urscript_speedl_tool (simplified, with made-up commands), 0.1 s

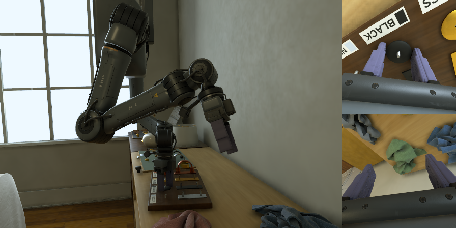R 139 149 649, 24 90 -37, 34 27 90, 94. L -35 412 1098, -1 100 1, 60 0 80, 48. Base. Camera 448, 0 9 100, 100 3 0

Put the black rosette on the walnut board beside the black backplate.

right: speedl(in_tool([0.000, 0.000, 0.000, 0.00, 0.00, 0.00]), a=5)
right: rq_move(0)
left: speedl(in_tool([0.000, 0.000, 0.000, 0.00, 0.00, 0.00]), a=5)
left: rq_move(97)
set_base([0.000, 0.000, 0.00])
